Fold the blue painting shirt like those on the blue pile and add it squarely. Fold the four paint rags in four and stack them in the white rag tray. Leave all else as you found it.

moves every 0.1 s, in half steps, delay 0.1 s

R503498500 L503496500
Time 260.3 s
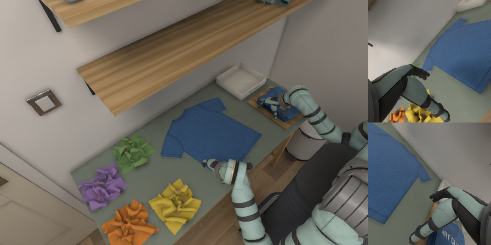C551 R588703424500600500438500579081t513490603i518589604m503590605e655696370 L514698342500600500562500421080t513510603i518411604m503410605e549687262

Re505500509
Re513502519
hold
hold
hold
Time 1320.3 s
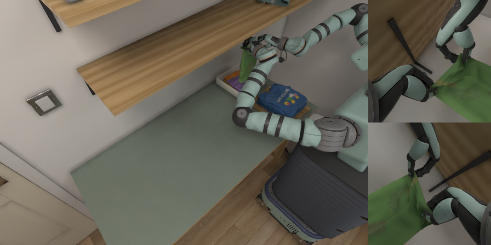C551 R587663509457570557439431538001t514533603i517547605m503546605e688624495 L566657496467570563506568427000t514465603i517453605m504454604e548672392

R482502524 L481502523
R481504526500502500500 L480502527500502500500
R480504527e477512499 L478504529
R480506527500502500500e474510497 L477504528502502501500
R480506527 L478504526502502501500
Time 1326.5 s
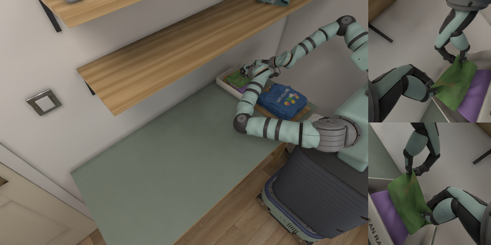C551 R588706507473593525421464550001t514533604i517547605m503546604e683639499 L569700492482593532526536410000t514465603i517453605m504454604e551683391

R488500521506500505500 L484502523506500505500
R486498522506500505500 L482504524508500506500
R485500521508500506500e486514498 L479504525508500506500
R482500521509500505500e484512497 L479506525507500504500
R482498521507500504500 L479506525507500504500
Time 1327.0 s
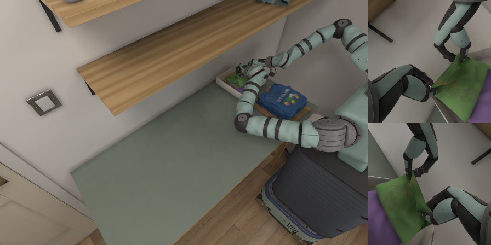C551 R584706513469590530423457548001t514533603i517547605m503546604e681643499 L564702499478590537524542412000t514465603i517453605m504454604e553684393

R482500521506500505500 L479508525508500506500
R484500523508500506500 L481506526508500506500
R485500521508500506500 L481508526506500505500
R483500520506500505500 L481508523506500505500
R485502521505500504500 L481508523506500502500
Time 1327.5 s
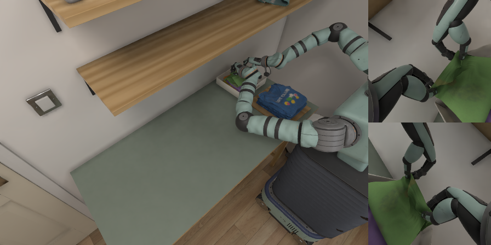C551 R578707520465586536425451545001t514533603i517547605m503546604e678648499 L557705506474587542522548415000t514465603i517453605m503454604e555686396

R485502521505500504500 L481510523505500504500
R485502521505500504500 L482510524505500504500
R486502520 L484508523
R489502517503500503500e482512493 L486508520503500503500
R493500512 L490504512
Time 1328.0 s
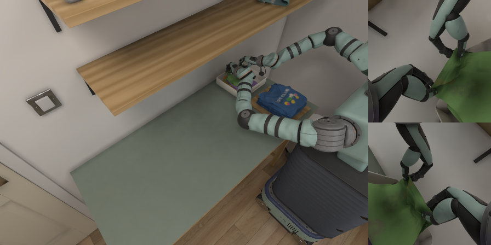C551 R573709526463584538427448544001t514533603i517547605m503546604e674652498 L552709513472585545521551417000t514465603i517453605m503454604e558686401

R494498508503500503500 L494502508503500503500
R497498503 L497500503
hold
hold
hold
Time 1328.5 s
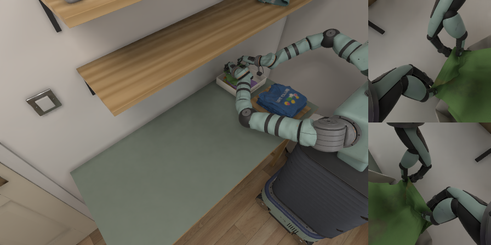C551 R572709528461583540428446543001t514533603i517547605m503546604e673653498 L550710515471584547520553417000t514465603i517453605m503454604e559687401

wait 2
R500500503497500497500 L500498500498500499500
R498504506495500496500 L497502503495500496500
R495506509492500494500 L495506506492500494500
R494508510489500491500 L495508506489498491500e508476522
R492508509488500490500 L495508506486498491500
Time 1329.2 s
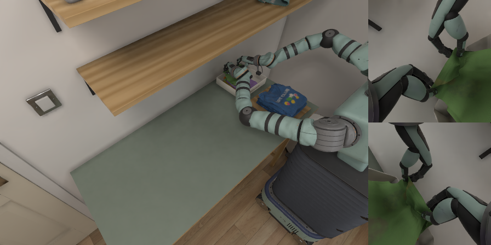C551 R571712529465587536425451545001t514533603i517547605m503546604e670652496 L549711517474587543522548415000t514465603i517453605m503454604e560684404

R494508510488500490500 L492508506486500491500
R494508510486500488500 L493508505486500488500
R494506510485500490500 L496506505486500488500
R498506506486500488500 L496504505486500491500
R499504504488500490500 L499504502485500490500
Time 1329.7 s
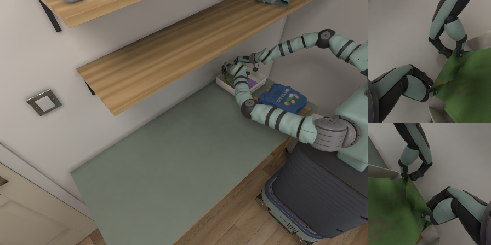C551 R568715532474594523421466551001t514533603i517547605m503546604e661648489 L548715519483594531527535410000t514465603i517453605m503454604e563678410

R500498503489502491500 L500504497485500490500
R503500497486502491500e485518490 L503504497486500491500
R505504491486500491500 L503502497488500490500
R506506490486500491500 L505504494489500491500
R509504492491500492500 L505500494491500495500
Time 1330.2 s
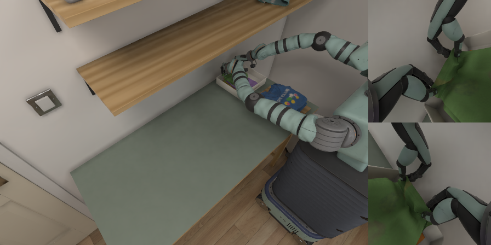C551 R568717533483598512418479554001t514532604i517546605m503546604e657651487 L547717519493598519529520406000t514465603i517453605m503454604e568675415

R509502492494498495500 L505498494493500496500
hold
R505496494498500499500
hold
hold
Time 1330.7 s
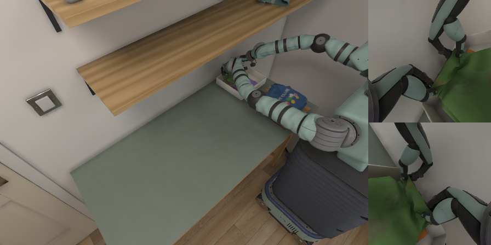C551 R569718532487599508418485554001t514532604i517546605m503546604e658653488 L548718518495599515529515406000t514465603i517453605m503454604e570674417

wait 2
L504496493
R504496493 L505496491
hold
R504496495
L502496494
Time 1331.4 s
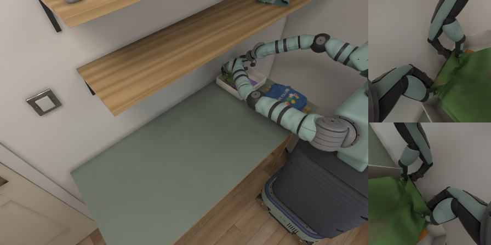C551 R569718532487599508418485554001t514532604i517546605m503546604e658653488 L548718518495599515529515406000t514465603i517453605m503454604e569675416

hold
R504494495502500501500 L502494494
R505490494503500503500 L504490493504500501500
R505486494505500504500 L505484494506500502500
R506482492506500505500 L506480492506500505500
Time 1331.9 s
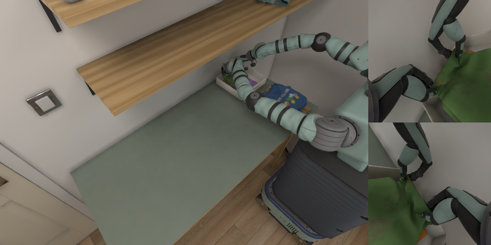C551 R569717532485598510418482554001t514532604i517546605m503546604e658650487 L548716518495598517529518406000t514465603i517453605m503454604e567675415

R506478490510502506500 L506476490509500508500
R509476486510502506500e490460481 L509474486509500508500e477496481
R514478483509500505500e499466489 L510474485509500508500e480494480
R517480483508500506500e508474499 L511476483512500507500e480498480
R518482481508500506500e519484511 L514474483510500506500e483500480
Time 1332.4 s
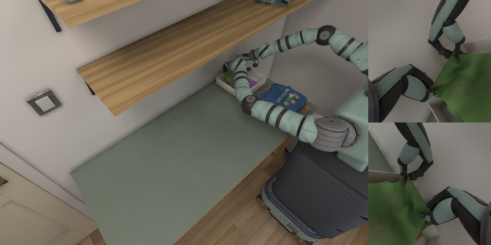C551 R570711530479596518420473553001t514532604i517546605m503546604e658639484 L550710515487596526528529408000t514465603i517453605m503454604e560674408

R518484481508500506500e529494522 L514474483506500505500
R517480480506500505500e535502527 L515472482505500504500
R518478479505500504500 L518472476503500503500
R521476475505500504500 L520470473503500503500
R523480470503498503500 L522472471503500503500
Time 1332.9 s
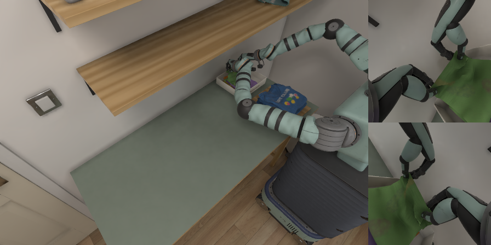C551 R574706524474594524421466551001t514532604i517546605m503546604e668636491 L554703510483594530527534410000t514465603i517453605m503454604e555673402

R524482468503498503500 L521474468503500503500
R524484471503500503500 L523480470503500503500
R524490471503500503500 L523486470
R524494471 L523490470
R523500472 L523494470
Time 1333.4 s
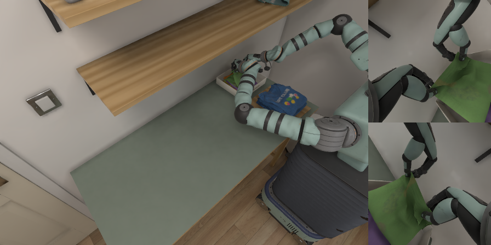C551 R581703517472592526422462549001t514532604i517546605m503546604e676633494 L560699502481593533526537411000t514465603i517453605m503454604e551674396

R522502471498500499500 L524498468
R523504470497500497500 L525500467498500499500
R524506471 L525500467
R523508472498500499500 L524500468497502497500e492498488
R522510474497500497500 L523502470e492496488
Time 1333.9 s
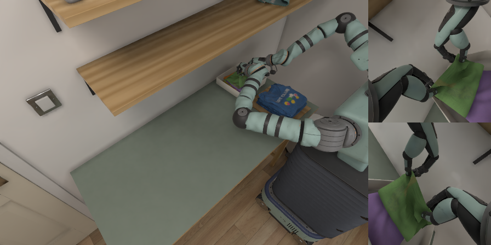C551 R587705509473593525421464550001t514532604i517546605m503546604e680633496 L567700494483593532526535410000t514465603i517453605m503454604e549675391

R519512477 L520506473498500499500
R515514479 L515508476
R513514485e497510503 L513512482
R509512489e496510502 L509512489
R506508492e494508500 L505508494
